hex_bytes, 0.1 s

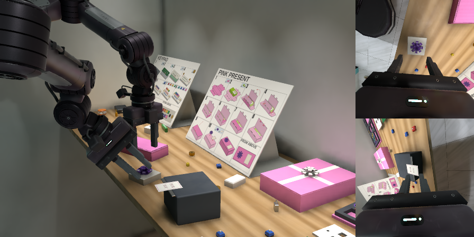R -91 352 822, 64 74 19, -72 67 -20, 24. L -103 376 1043, -1 100 0, 71 1 70, 64. Base. Camera 1265, 0 27 96, 100 2 0

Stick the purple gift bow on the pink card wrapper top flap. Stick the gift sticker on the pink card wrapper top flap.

7EC810830800800800C8280C8188368038017F66AD800800800
